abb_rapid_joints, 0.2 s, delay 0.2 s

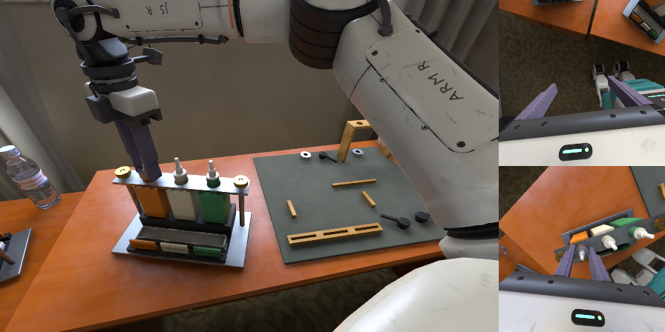R joints 121 9 -117 63 -54 87 114, 542 -70 160, 0 0 -100, -93 -36 0, 33. L joints 6 138 33 99 -32 109 -147, 280 301 366, 0 0 -100, 0 -100 0, 128. Torso joints 208. Base. Head -34 37. Camera 142 -49 431, 66 -44 -61, -56 -83 0
T_ROB_R: MoveAbsJ [120.5,9.0,-116.6,62.7,-53.8,87.3,114.3], vmax, fine, tool0;
T_ROB_R: g_MoveTo 33.3;
T_ROB_L: MoveAbsJ [6.3,137.7,33.1,99.4,-32.0,109.2,-147.3], vmax, fine, tool0;
T_ROB_L: g_MoveTo 128.0;
Set_torso [208.3];
Set_base [0.0,0.0,0.0];
Set_head [-34.0,37.4];

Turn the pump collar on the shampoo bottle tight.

T_ROB_R: MoveAbsJ [120.1,9.1,-115.9,62.8,-54.5,87.5,104.3], vmax, fine, tool0;
T_ROB_R: g_MoveTo 23.9;
T_ROB_L: MoveAbsJ [6.4,137.5,33.0,99.6,-32.1,109.1,-147.3], vmax, fine, tool0;
Set_torso [209.3];
Set_head [-33.9,37.3];
